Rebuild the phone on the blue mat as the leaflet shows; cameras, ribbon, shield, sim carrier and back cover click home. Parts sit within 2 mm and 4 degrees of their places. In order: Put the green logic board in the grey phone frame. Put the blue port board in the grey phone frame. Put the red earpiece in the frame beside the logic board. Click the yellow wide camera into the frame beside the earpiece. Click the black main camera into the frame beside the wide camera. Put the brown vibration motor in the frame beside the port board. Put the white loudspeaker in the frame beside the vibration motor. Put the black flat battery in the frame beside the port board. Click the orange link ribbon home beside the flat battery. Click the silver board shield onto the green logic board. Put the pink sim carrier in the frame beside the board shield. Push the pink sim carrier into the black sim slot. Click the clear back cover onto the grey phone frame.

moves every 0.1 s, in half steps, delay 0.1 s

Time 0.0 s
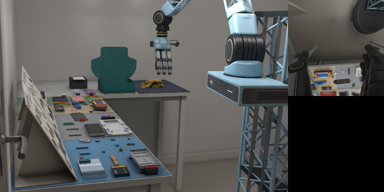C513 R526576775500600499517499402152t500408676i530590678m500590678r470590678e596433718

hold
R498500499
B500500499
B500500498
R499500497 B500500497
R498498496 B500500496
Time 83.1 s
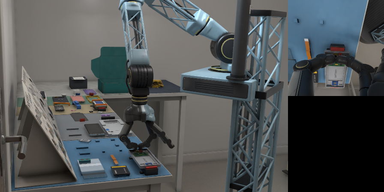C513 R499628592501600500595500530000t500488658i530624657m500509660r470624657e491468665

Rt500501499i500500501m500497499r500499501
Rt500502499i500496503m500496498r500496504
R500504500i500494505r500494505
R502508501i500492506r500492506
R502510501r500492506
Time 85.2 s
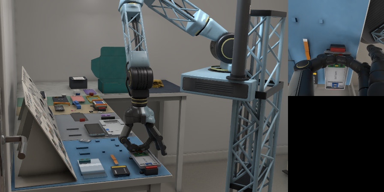C513 R499628592500600500595500530000t500489657i530594676m500508659r470595676e491468664

hold
hold
hold
hold
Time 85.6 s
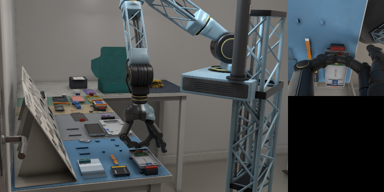C513 R499627592500600500595500530000t500489657i530594676m500507659r470595676e492467665

R497482510i500501500r500501500
R490464524500502500500t500499499i500511495m500499498r500510495
R480456551500508500500t500491500i500517491m500509500r500523486
R470464575500514500500t500488501i500524484m500514501r500522486
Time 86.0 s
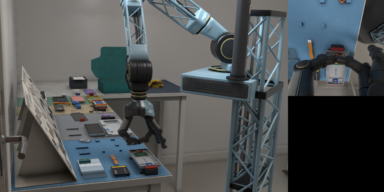C513 R498621597500600500596500528000t500487657i530604672m500509659r470605671e494462671

R458478600501520498500i500521485m500512501r500516489
R452488618501524498500r500511491
R450496626501528498500t500498500m500502500e521484600
R450498626501530498500
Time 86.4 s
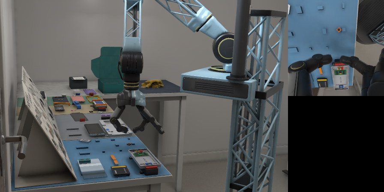C513 R489618619501600500599499512020t500478658i530625657m500521660r470623658e499457689

R449500623499534497500
R449500623501534498500
R450500621501536498500
R451498620501536498500
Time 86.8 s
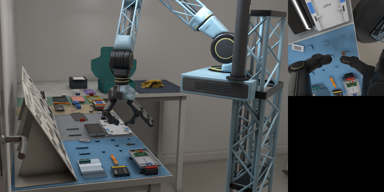C513 R479618643503600499599497489020t500477658i530625657m500521660r470625657e504455707

R451500620499538497500
R453500621499540497500
R451500620499540497500
R452500618501540498500
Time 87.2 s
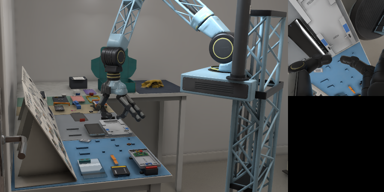C513 R469618667504600497593495462020t500477658i530625657m500521660r470625657e510456723

R452500618501538498500e528514572
R452500618498538499500e529516570
R454500619498540499500e528518567
R454500619498540499500
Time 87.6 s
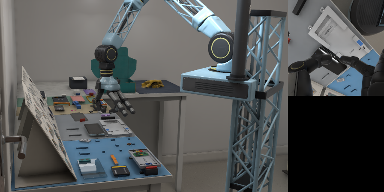C513 R459618690505600495579493439020t500477658i530625657m500521660r470625657e516459737

R452498618499538497500
R451500620499538497500
R451500620500538500500
R451500620500536500500
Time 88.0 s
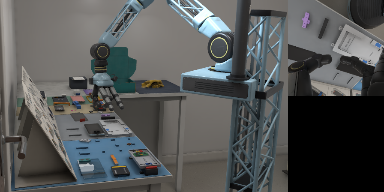C513 R448618717505600492557491418020t500477658i530625657m500521660r470625657e520464748

R452498622500534500500
R451500624498534499500
R451502624497532501500
R450506621499528502500
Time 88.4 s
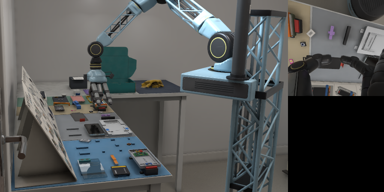C513 R440618738504599490539489409020t500477658i530625657m500521660r470625657e523472757

R456520611500524500500
R464534590500520500500
R473546567502514501500
R481550545502510501500
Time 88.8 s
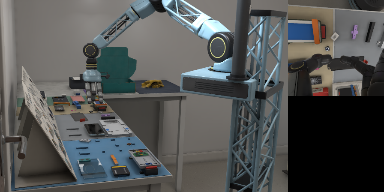C513 R431625759503599489525488404020t500477658i530625657m500521660r470625657e521483763

R489544523502506501500
R497536510
R499518502
R501508498
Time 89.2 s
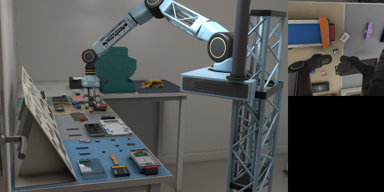C513 R431631761503599489523489403020t500477658i530625657m500521660r470625657e519489765

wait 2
R500498500
hold
R500500500
R504506498
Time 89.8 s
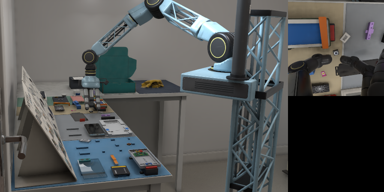C513 R430631761502599489523489403020t500477658i530625657m500521660r470625657e519489764

R509514496500502500500
R509520496
R503520499
R500518500
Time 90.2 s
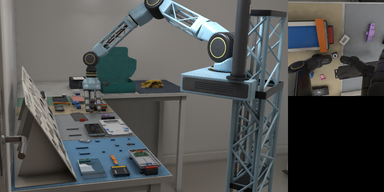C513 R432634760502599489522489403020t500477658i530625657m500521660r470625657e518490765

R499514502
R500508500
R500504500
hold
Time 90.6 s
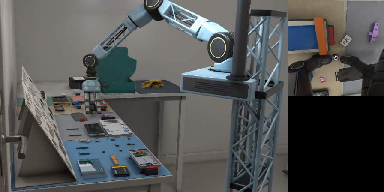C513 R431637760502599489522489403020t500477658i530625657m500521660r470625657e517491765

Rt500504500m500497500
Rt500506500m500495500
Rm500495500
Rt500504500m500495500
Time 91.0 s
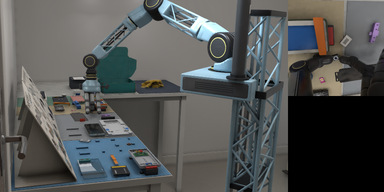C513 R432637760502599489522489403010t500482658i530625657m500516660r470625657e517491765

Rt500503500m500495500
Rt500498500m500499500
Rt500500499i500499501m500497498r500498502
Rt500502498i500495504m500494496r500493506
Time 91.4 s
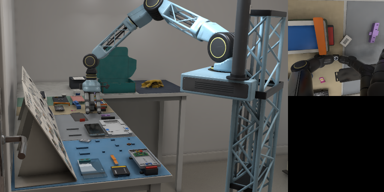C513 R432637760502599489522489403009t500482658i530625657m500515660r470625657e517491765

Rt500505498i500491508m500492496r500493506
Rt500505497r500492506
R500498500i500492506r500492506
R500492500i500492506r500492506
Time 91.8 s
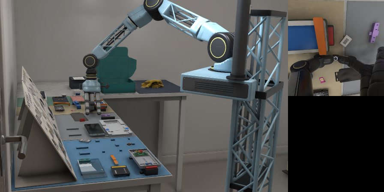C513 R432637760502599489522489403009t500482658i530616665m500515660r470615664e517491765

R500482500i500492506r500492505
R500474500i500492505r500492505
R500470500i500496502r500492505e514486504
R500470500r500492505e514486504
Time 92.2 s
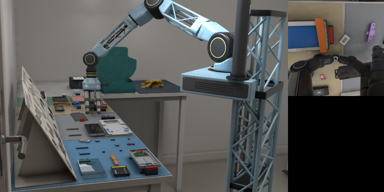C513 R432631760502599489522489403009t500482658i530606671m500515660r470604672e519488765

R500476500i500496502r500492505e510490503
Ri500494503r500494503e503492499
Ri500493504
hold
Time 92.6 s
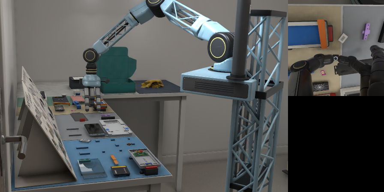C513 R431629760502599489522489403009t500482658i530601674m500515660r470597675e520487765

Ri500496502r500498501
R503496499
R503478495
R505456487500496500500i500498500r500499500
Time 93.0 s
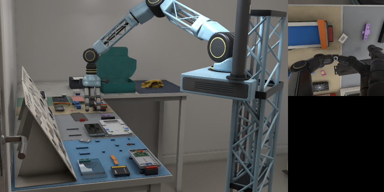C513 R432628760502599489522489403009t500482658i530597676m500515660r470596676e521486765

R513440466500492500500
R522440441500486500500i500498501r500499500
R532450410500480500500
R540468387503476499500
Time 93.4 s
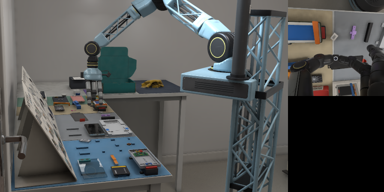C513 R437616746503599490533490406009t500482658i530595676m500515660r470594676e524474760

R545486374503472499500
R545494371500470500500
R545498374500466500500
R546500376500466500500
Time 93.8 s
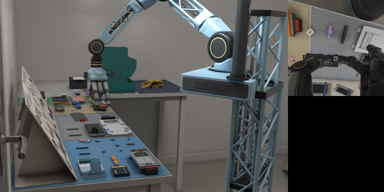C513 R446615721504600493552492415009t500482658i530594677m500515660r470594676e523465751

R545500374502464501500
R544500375502464501500
R545498378502462501500
R545500378500462500500e477486452
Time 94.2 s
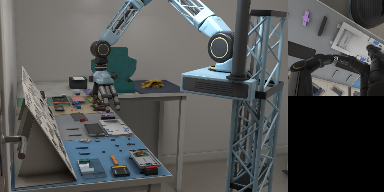C513 R454615700504600495570493429009t500482658i530594677m500515660r470594676e519458740

R543500377500460500500e475488451
R545500378500460500500e472490445
R545500378502460501500e471488439
R545500378501460503500
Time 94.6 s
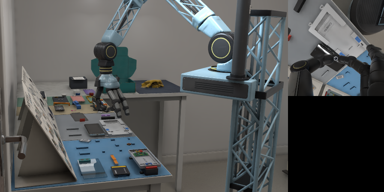C513 R463615676505600497587495451009t500482658i530594677m500515660r470594676e513456728

R544498380501460503500
R544498380499462502500
R545500378499462502500
R546500376499462502500
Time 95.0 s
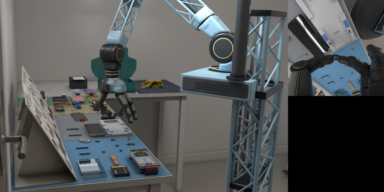C513 R473615649503600499598497479009t500482658i530594677m500515660r470594676e507454714

R546500376501462503500
R546500376501464503500
R546500376499466502500
R547498375499468502500
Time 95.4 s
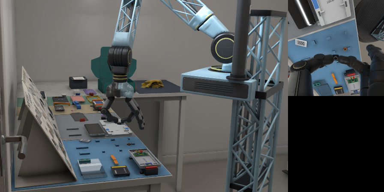C513 R481615627502600500600498501009t500482658i530594677m500515660r470594676e502455696

R548500373499468502500e472520417
R548504373499470502500
R542518388499476502500
R535530404499480502500
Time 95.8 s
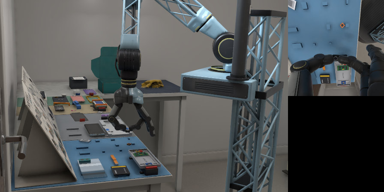C513 R491616603500600500598500521009t500482658i530594677m500515660r470594676e496459678

R527542430497486501500
R518548453498490499500
R510544476500494500500
R504534486
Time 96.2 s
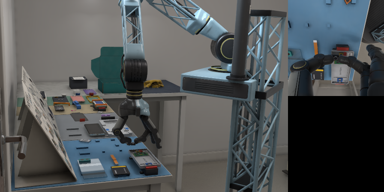C513 R495625592500600500596500529009t500482658i530594677m500515660r470594676e491467666

R502518497
hold
hold
hold
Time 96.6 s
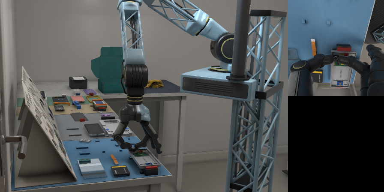C513 R495627591500600500596500529009t500482658i530594677m500515660r470594676e491468665

hold
R502502501
R502506501
R503510499500502500500
R502510501
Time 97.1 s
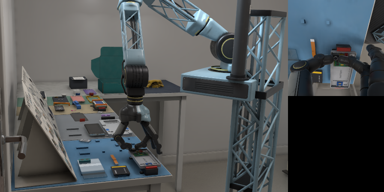C513 R495628591500600500596500529009t500482658i530594677m500515660r470594676e490469664

R502512501
R499512502
R500500500
hold
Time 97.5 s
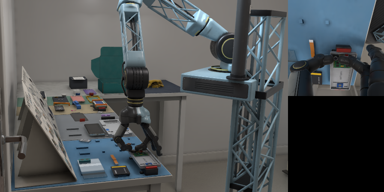C513 R495629591500600500596500529009t500482657i530594677m500515660r470594676e490469663

hold
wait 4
Rt500502499m500496499
Rt500499500m500499500
Rm500501500
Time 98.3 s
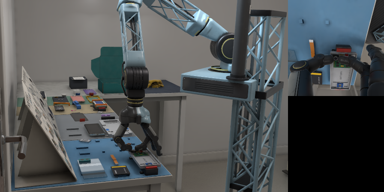C513 R495629591500600500596500529009t500482658i530594677m500515660r470594676e490469663

Rt500499500
Rt500498500m500502500
Rt500501500i500507496m500500501r500508496
R500494500t500504500i500530480m500496500r500531480
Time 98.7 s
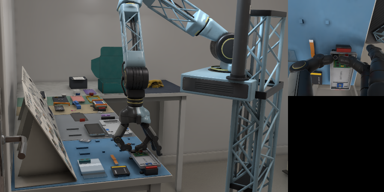C513 R495629591500600500596500529011t500481658i530598675m500515660r470599674e490469663

R500486500t500505500m500495500r500529481
R499484502t500505500m500495500
Rt500504500m500495500
Rt500504500m500495500
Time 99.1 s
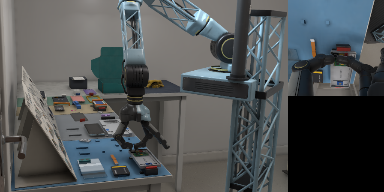C513 R495627591500600500596500528001t500486658i530624657m500510660r470624658e491468665

Rt500504500
Rt500504500m500498500
R503500499t500501499i500499501m500497498r500499501
R503504499t500501499i500496503m500495498r500494505
R504508500i500495504r500493506
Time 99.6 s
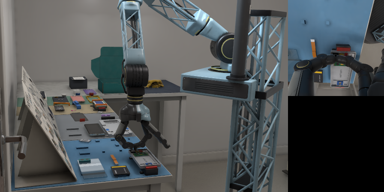C513 R495627591500600500596500529000t500488658i530624657m500508661r470624658e491468664

R503512502i500495504m500496498r500492506
R502512501i500496503r500492506
R500512500i500496503
R500512500t500502499i500496503m500496498r500496503
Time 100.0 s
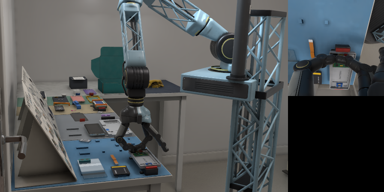C513 R496629591500600500596500529000t500488658i530618662m500507660r470614665e490469663

R500516500t500503498i500496503m500493497r500497502
R500520500t500505498i500494504m500492496r500492505
R502522501i500493505r500492505
R500500500i500493505r500492505
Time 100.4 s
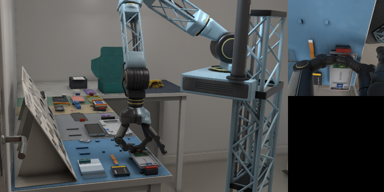C513 R495630591500600500596500528000t500489655i530611667m500507658r470606670e490470663

Rt500504500i500493505r500492505
Ri500492505r500493504
Ri500492505
Ri500491504
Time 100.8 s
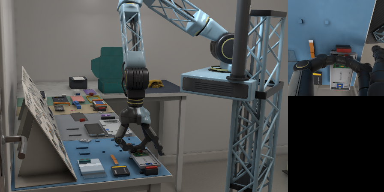C513 R495630591500600500596500529000t500489657i530602673m500507659r470598675e490469663

Ri500493503r500498500
Ri500495502
R503494499r500498501
R503482499
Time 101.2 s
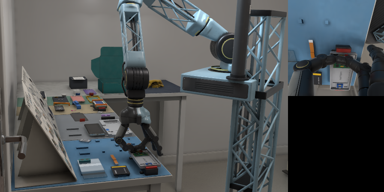C513 R496630591500600500596500529000t500489657i530595676m500507659r470596676e490469663

R502478501
Rm500492496r500499500
R502496501r500499500
hold
